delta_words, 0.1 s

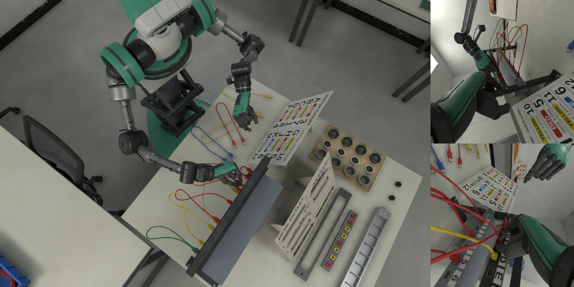R 84 1025 236, 63 61 -48, 60 0 80, 1, tips 16 36 124, 16 59 125, 7 45 63, -10 43 56, -22 41 51. L 144 991 460, 63 58 -52, 64 0 77, 15, tips 15 -26 124, 15 -68 125, 6 -43 74, -10 -40 66, -21 -39 60. Base. Camera 1310, 0 93 36, 100 0 0

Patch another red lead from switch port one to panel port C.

R right 1 down 1 near 2 tipaway 0 close 1t502518494i502483494m500500500r500500500l501499501 L right 1 near 1 open 1t500500500i499500500m500500499r500500499l500500500 B500500500
